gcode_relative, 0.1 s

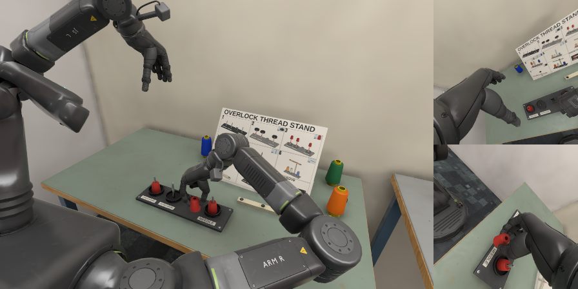R 444 -142 849, 0 -1 -100, -9 100 -1, 21, tips 15 29 124, 25 65 126, 7 64 125, -10 42 56, -22 42 51. L 517 -6 1180, 0 0 -100, -100 0 0, 96, tips 15 12 123, 21 -106 124, 4 -106 125, -13 -107 122, -28 -104 102. Base. Camera -48 -371 1333, 84 28 -47, 32 -95 1

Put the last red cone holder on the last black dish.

T1 G91 G1 X13.3 Y19.9 Z4.5 A0.0 B0.0 C1.3 S6.0
